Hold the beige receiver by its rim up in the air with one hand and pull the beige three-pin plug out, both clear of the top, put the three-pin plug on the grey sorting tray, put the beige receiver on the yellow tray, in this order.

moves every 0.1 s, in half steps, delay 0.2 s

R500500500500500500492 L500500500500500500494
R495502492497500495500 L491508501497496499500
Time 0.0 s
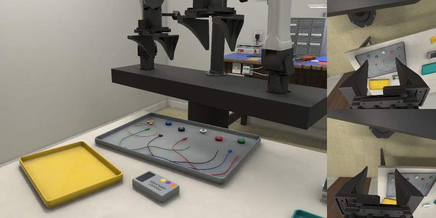C518 R500532488500600500573500431075 L538520438500600500572499431075

R485504481491502487489 L477518501496490501495
R475510469486504478500 L458530501491480501500
R463518458483506471492 L440542504485470503494
R457518449480506465500 L426546503482462505500
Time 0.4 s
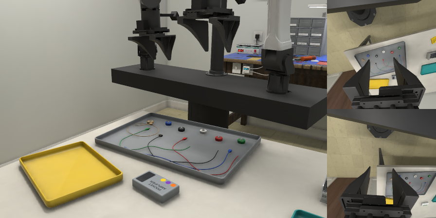C518 R499533486504600497572495431060 L536521438500600498575499434064

R455514443477506462492 L415546501478460507495
R455512439475506462500 L412546501478460507500
R454512437475504462492 L415548501478460507494
R453512440475504462500 L416546503478460507500
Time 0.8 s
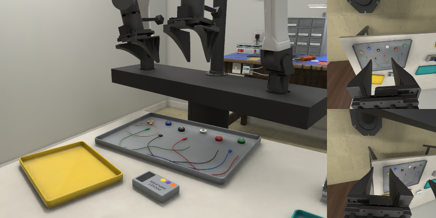C518 R492535477524596484566472430044 L523529439498599487587495452053

R454510441475506462492 L417544505478458507495
R454510441475506462500 L417544505480460506500
R453510440475506462492 L416550503480460506494
R452512438475506462500 L422560501480460506500
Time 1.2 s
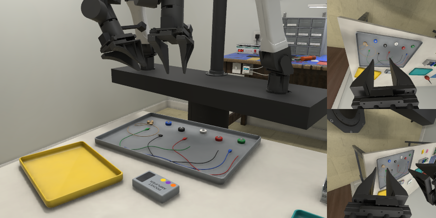C518 R485537467544585470555448434028 L509536439499597474597494475042

R452512438476508460500 L430568498478460507500
R453512443477506462500 L448574498480460506500
R452514445477506462500 L464578500481464503500
R455512450477506465500 L475572502485468503500
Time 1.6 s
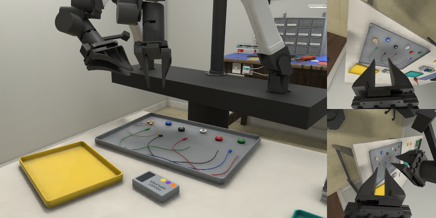C518 R477538457560567457538429441020 L497547439504593463600496499036

R460512454479506468500 L482562502487474502500
R469508463484504475500 L489546502489480502500
R480506473488502482500 L494534502491486501500
R487504484 L498522501
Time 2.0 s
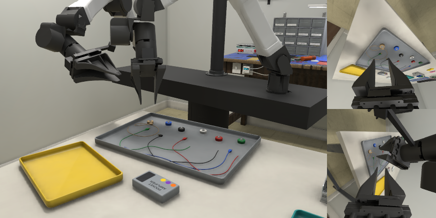C518 R470540448570548448520416450020 L492558439509589456598499518036

L500514500
R496502493498502497500 L501510502499498498500
L501508502
R496504498
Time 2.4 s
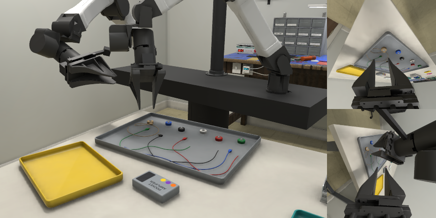C518 R468540446573542446515413453020 L491560439511588454597500522036

hold
hold
L506510498500498500497
L509516496500498500495
L513530498
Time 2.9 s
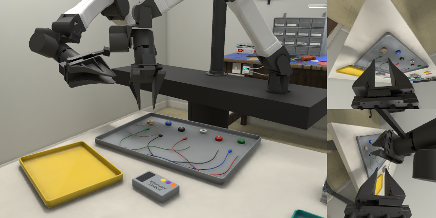C518 R468540445573541445515412454020 L491561439511588454597500523035

L514540496500498500500
L510542493500496500500
L506538494
L503532498
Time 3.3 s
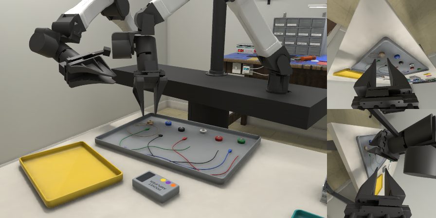C518 R468540445573541445515412454020 L494566439511588454597500524031

L506524498501498497497
L508516497501498497497
L504510499
hold
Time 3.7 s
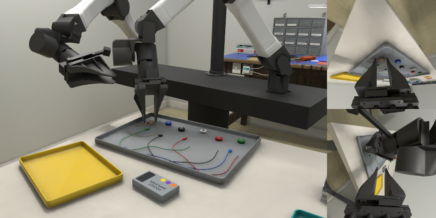C518 R468540445573541445515412454020 L494570438512588454597500525028

hold
hold
L504508499502498499483
hold
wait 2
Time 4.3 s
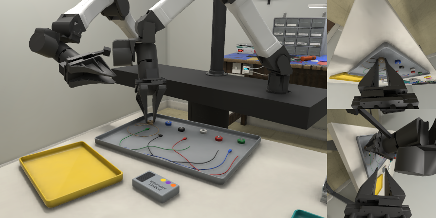C518 R468540445573541445515412454020 L494570438512588455597500525017

L502500499500502500500
R501506502 L500486500499508503490
R503506501 L499472498500516507500
R501504502502500499500 L498458497499526510500
R503500501500500500500 L492452498500536514500
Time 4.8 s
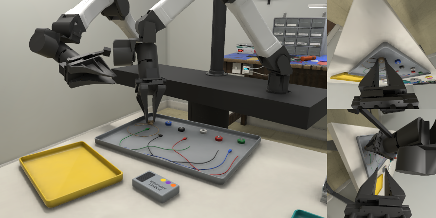C518 R469541445573541445515413454020 L494569439511588454597500522017

R503496501 L493452497500542514500
R503496498498500501500 L497458495500544514500
R505494497 L502462492500546514500
R508494497 L503466491500546514500
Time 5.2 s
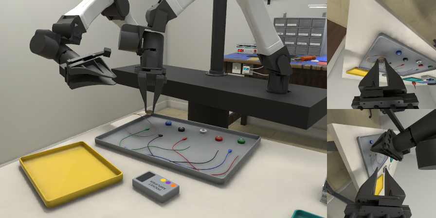C518 R469541445573541445514413453020 L493562438494589454600507502017

R509494496 L504468488500546514500
R509496496 L501470487500546514500
R511496495 L503472486501546516500
R511496495 L505476485501546516500
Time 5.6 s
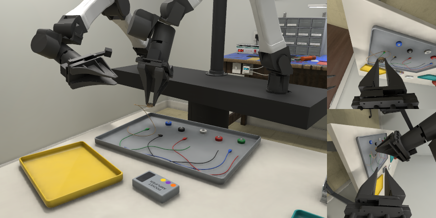C518 R470541445573541445515413454020 L494557437475588458596515475017

R513496494 L506478484501546516500
R512496497 L505478485498546516500
R512496497 L506480487498544516500
R512496497 L505480489498544516500
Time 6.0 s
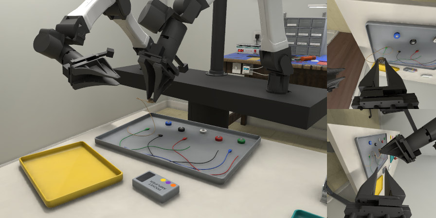C518 R472541444573541445515413454020 L494553434458585469584523451017

R514496493 L505482489500544514500
R516496495 L503484491500546514500
R516494495 L501486490501546516500
R516494495 L502488492501546516500
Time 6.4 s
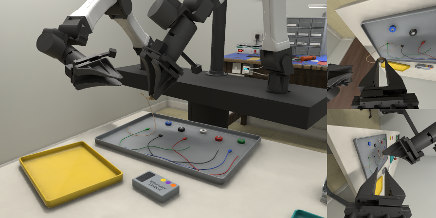C518 R474541443573541445515413454020 L495550433444581481566529431017

R517496493 L504488495501544516500
R519496492501500502500 L505490497500544514500
R520496494 L504492495500546514500
R522494493 L502492496500546514500
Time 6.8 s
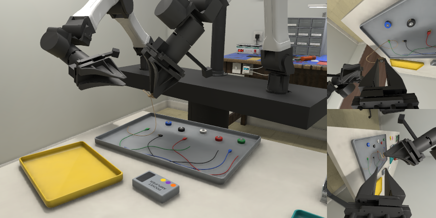C518 R476541443573541445515413454020 L496548432435576498542535416017

R521494491 L501492494501546516500
R522496490 L501492497501544516500
R524498489 L501494497501544516500
R526498488 L500494500501544516500
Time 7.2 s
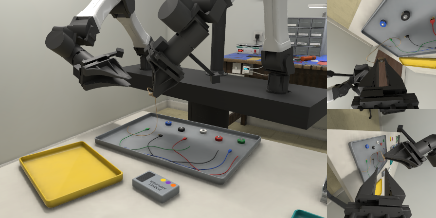C518 R480541441573542446515413453020 L496547431431570517515537408017

R524496489 L500496500501544516500
R524496489 L498496501503544515500
R525498491 L499496503502544513500
R525498491500500500500 L499496503501546516500
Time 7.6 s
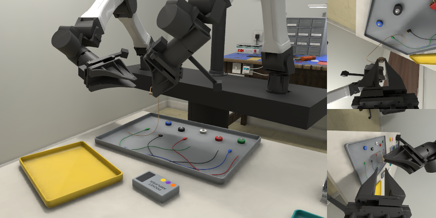C518 R484541440573542446515413453020 L497546431432564535488538408017

R523498492 L501496502501546516500
R522498493 L501496502501542516500
R520500494 L501496502502536513500
R516502495500500500500 L501498502502530511500
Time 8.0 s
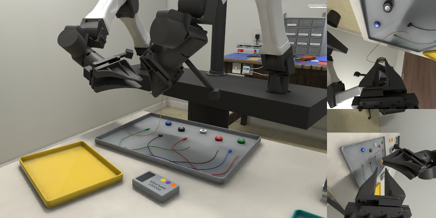C518 R488542438573542446515413453020 L497546432439558553460536415017

R511500495 L500498500500522507500
R506500498 L498498501501512504500
R504502499 L499498498
hold
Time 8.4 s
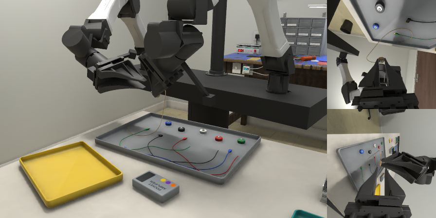C518 R490542437573542446515413453020 L497546433446555563445533424017

hold
L497500499
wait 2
R512508492502500496497
R521516484504500492494
R528522477507502488500
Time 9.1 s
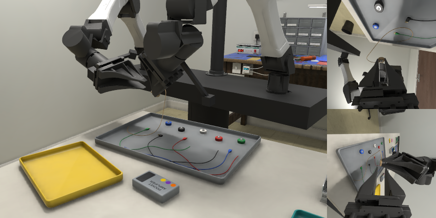C518 R490542437573542446515413453020 L497545432446555564444533424017

R530522476507502488500
R524518482506502491500
R516512485503502493500
R511506491
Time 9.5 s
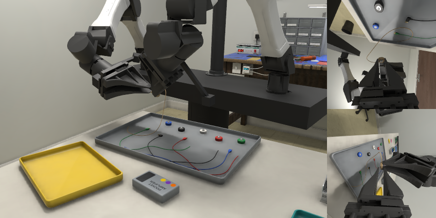C518 R494545434575539446509414450014 L497545432446555564444533424017

hold
hold
hold
hold
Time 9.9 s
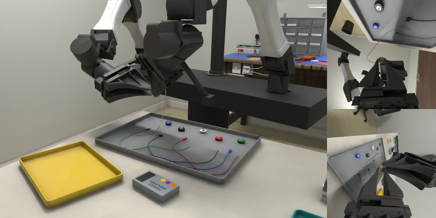C518 R496545433575538446507414449014 L497545432446555564444533424017

R503506498502498499486
hold
hold
R504502499500500500500
R496496501498502501500 L505506497501500497500
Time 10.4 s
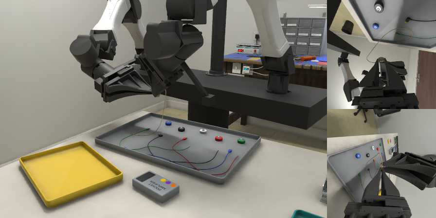C518 R496546432575538446507414449003 L497545432446555564444533424017

R483484499496504501500 L520516494500498488500
R478476500496504501500 L532526491498498482500
R470470498496504501500 L541534485495498477500
R466466496494506499500 L547538484495496474500
R462464494493506500500 L550540481494496473500
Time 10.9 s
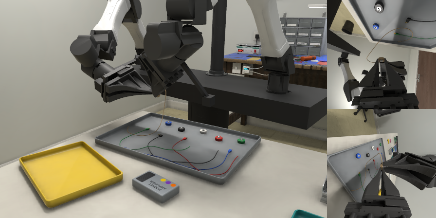C518 R495546432575538446507414449003 L498546432447556564444534424017

R462462494 L548538485495496474500
R477464494491504501500 L532528494498500482500
R492466496 L520518501501500487500
hold
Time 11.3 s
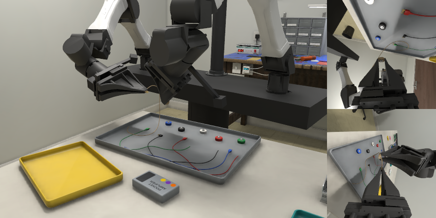C518 R489545432573537443505414449003 L504550429452563560450537422017

R503486501
hold
hold
hold
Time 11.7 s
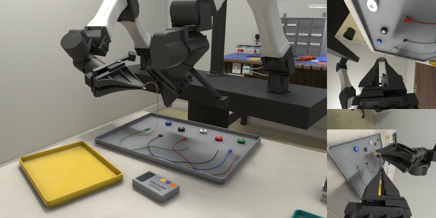C518 R489542432573537442505413451003 L505551429454565561451538422017

R507508496501500509500 L496494479496490498500
R514524488505500518500 L486486457490478499500
R521536481507500529500 L477480436484468498500
R529544479509500535500 L472476425483462497500
R533550481511498538500 L464482423484460494500
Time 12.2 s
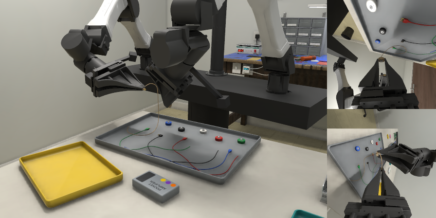C518 R490544431571540442508414450003 L504551427451566557455537419017

R533554485512498540500 L459490427484458494500
R532556486512500540500 L450494432484458494500
R530556487512500540500 L448498436484458494500
R526554485510500541500 L442502445485458495500
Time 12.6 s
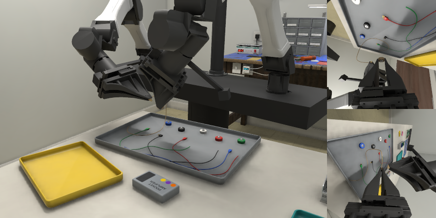C518 R495550428561557445527420446003 L499549415443572539476531408017

R523552485510498541500 L436504451485458495500
R519550490509498539500 L432506451487460494500
R514550496510500537500 L429506446486460493500
R509546499509500532500 L432506447484458494500
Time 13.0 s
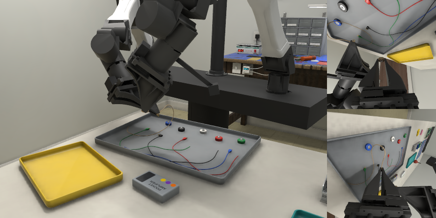C518 R499559425545573449544432442003 L490549405438577518500523403017

R504542499508500526500 L435508452484458494500
R504538502507500517500 L438510457486460493500
R503536505505500508510 L442514459486460493500
R503526505505500504507 L448516460487464494500
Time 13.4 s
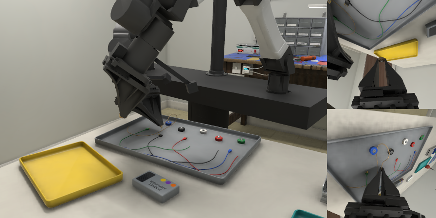C518 R501566424530583453557445439003 L479550396440580496525514404017

R502520506504500502505 L452518464488466493500
R499510503502498503500 L460522469489470495500
R498500501501498502511 L466524474491474497500
R502494503502498503500 L471534481493482497500
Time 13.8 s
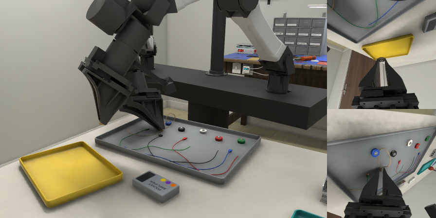C518 R501568424527584453558447438014 L469552389446581477546505411017

R503496508502500503500 L470540484496490501500
L478538488
L487530494
L490518499
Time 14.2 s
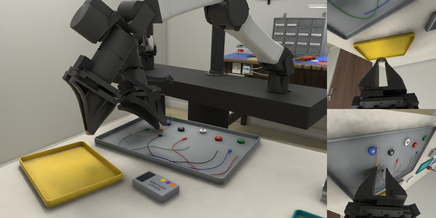C518 R501566423527584452558446439025 L464556385451580466557500418017

hold
hold
hold
hold
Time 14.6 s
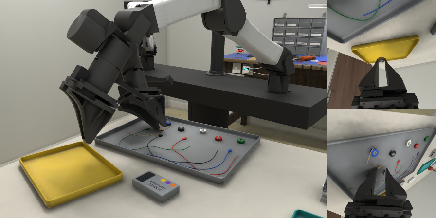C518 R501567424527584453558447438025 L463560384451580466557500418017

hold
hold
hold
hold
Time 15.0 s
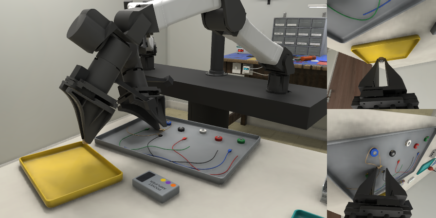C518 R501567424527584453558447438025 L463560384451580466557500418017

hold
hold
hold
hold
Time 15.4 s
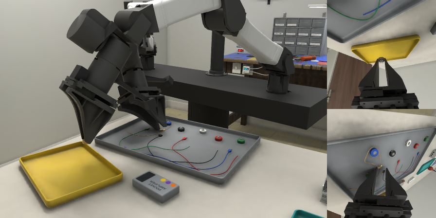C518 R501567424527584453558447438025 L463560384451580466557500418017

hold
hold
hold
hold
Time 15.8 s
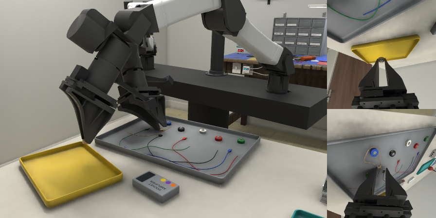C518 R501567424527584453558447438025 L463560384451580466557500418017

R494478509 L487514506
R484464520500500500500 L476524511498502501500
R479444533 L465534516498504501500
R469426540 L461542516498504504500
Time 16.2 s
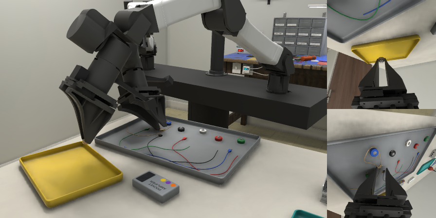C518 R500567424527584453558447438025 L462560385451580466557500418017

R461420550 L467544515498506504500
R457424555 L478548514500506500500
R463440549 L488542510
R474458536 L492530505500504500500
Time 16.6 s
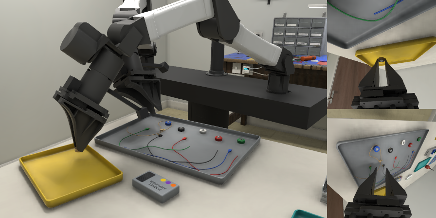C518 R496556431527584453558447439025 L457567388449579467554500416017

R488476522 L495522503
hold
hold
hold
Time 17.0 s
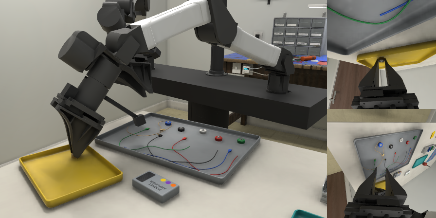C518 R491548437526584453558447439025 L455570388448579467553500415017

L503522508502500496510
L503522508502502496507
hold
hold
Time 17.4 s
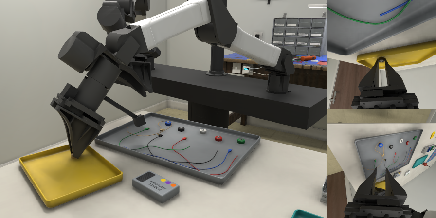C518 R491548437526584453558447438025 L455570388448579467553500415025

L502514506501500497503
L501486504500500500500
L498452504499502503504
L501422509
